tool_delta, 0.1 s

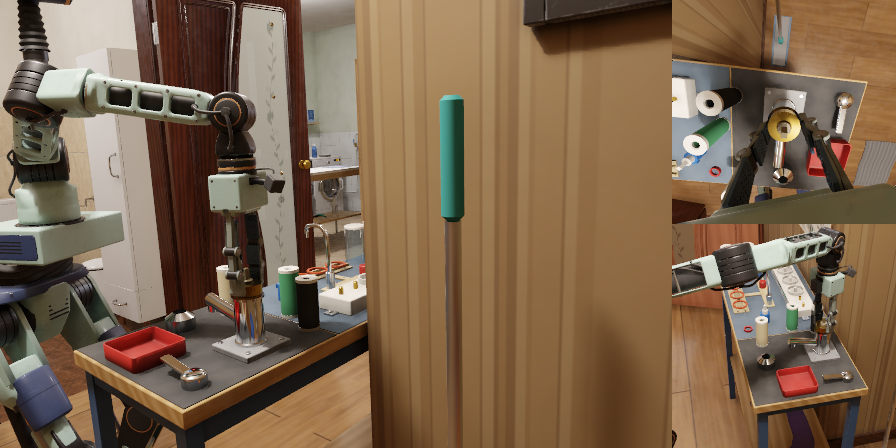R -167 238 864, 0 100 -1, -33 -1 -94, 50. Camera 365, -1 17 99, 100 5 0

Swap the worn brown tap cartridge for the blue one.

R500500501499500493489
